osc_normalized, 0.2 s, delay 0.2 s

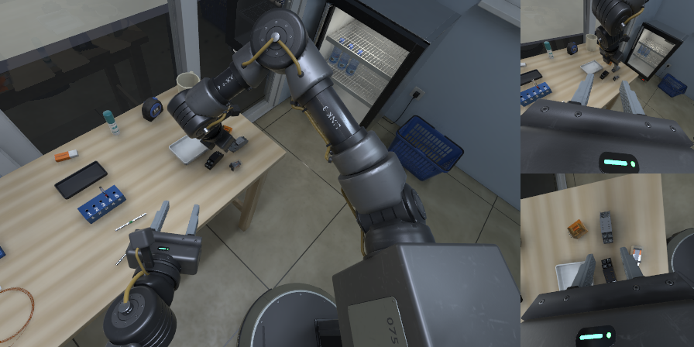R 387 -595 77, -31 -35 -88, -76 65 0, 46. L 470 -277 276, -10 -93 -34, -99 11 0, 48. Camera 396 -64 790, -14 -51 -85, -99 3 15

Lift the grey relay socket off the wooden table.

[-0.036, -0.037, 0.003, -0.001, 0.002, -0.011, 0.17, 0.000, 0.000, 0.000, 0.000, 0.000, 0.000, 0.14]
